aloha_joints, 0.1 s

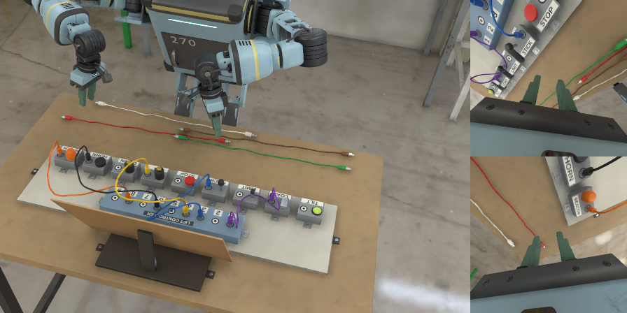R joints 143 44 -114 110 98 -86 -17, 486 -251 173, 9 -17 -98, 97 -19 12, 32. L joints 135 34 -105 105 95 -91 6, 500 184 171, 11 20 -97, -87 -45 -19, 32. Torso joints 426. Base. Camera 1641 486 1234, -69 -15 -71, -25 97 4
[2.361, 0.596, -1.838, 1.837, 1.662, -1.582, 0.109, 0.30, 2.492, 0.774, -1.992, 1.922, 1.714, -1.505, -0.300, 0.29, 0.426, 0.000, 0.000, 0.000]

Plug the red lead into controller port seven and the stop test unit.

[2.359, 0.491, -1.881, 1.874, 1.706, -1.728, 0.113, 0.30, 2.504, 0.778, -2.066, 1.993, 1.630, -1.630, -0.330, 0.29, 0.426, 0.000, 0.000, 0.000]
